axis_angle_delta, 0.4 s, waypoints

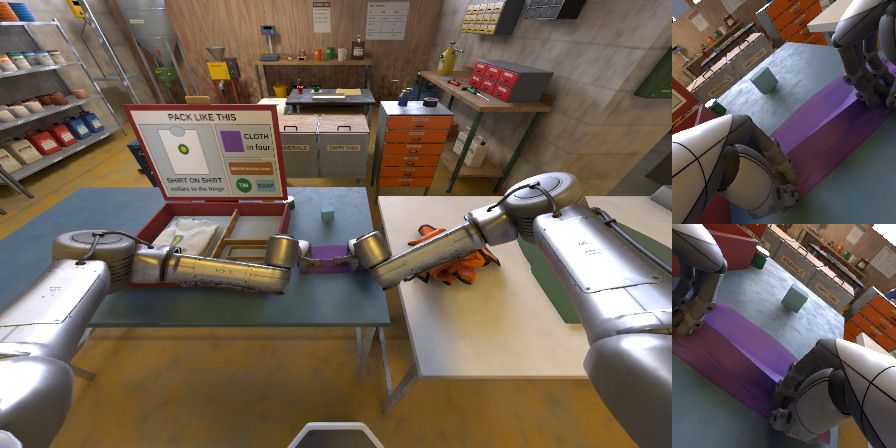R 618 -58 18, -2 2 -100, 99 10 -2, 4, tips 17 40 135, 25 60 135, 7 60 135, -12 62 131. L 612 104 18, -2 -2 -100, -99 11 2, 4, tips 17 -40 134, 25 -60 135, 7 -60 135, -12 -62 132. Base. Head 0 42. Camera 139 1 649, 74 0 -67, 0 -100 0

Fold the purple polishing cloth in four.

right position: 0.5 0.0 -0.2; rotation: -0.09 0.97 -0.22 0.2; gripper: 4.3; thumb: -0.3 -1.6 0.0; index: 0.0 2.6 -0.1; middle: -0.1 2.7 0.0; ring: 0.0 1.6 0.0
left position: 0.5 0.0 -0.1; rotation: 0.21 0.96 0.17 0.1; gripper: 4.3; thumb: -0.3 1.6 0.0; index: -0.1 -2.6 -0.1; middle: -0.1 -2.7 0.0; ring: 0.0 -1.6 0.0
base: 0.0 0.0 0.0
